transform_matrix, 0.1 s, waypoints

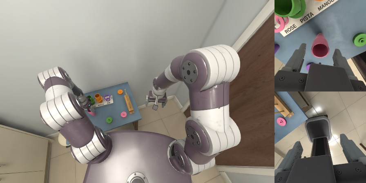R 341 -79 290, 0 0 -100, 0 -100 0, 94. L 345 424 118, -1 0 -100, -36 -93 0, 68. Base. Camera 13 8 913, 56 5 -83, 9 -100 0
right matrix: 1.000 0.000 -0.002 0.341 0.000 -1.000 -0.002 -0.079 -0.002 0.002 -1.000 0.290; gripper: 0.094
left matrix: 0.933 -0.361 -0.009 0.345 -0.361 -0.933 0.000 0.424 -0.008 0.003 -1.000 0.118; gripper: 0.068
base: 0.000 0.000 0.000

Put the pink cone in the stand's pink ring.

right matrix: 1.000 0.000 -0.001 0.341 0.000 -1.000 -0.001 -0.079 -0.001 0.001 -1.000 0.291
left matrix: 0.934 -0.358 -0.008 0.345 -0.358 -0.934 0.001 0.424 -0.008 0.002 -1.000 0.094
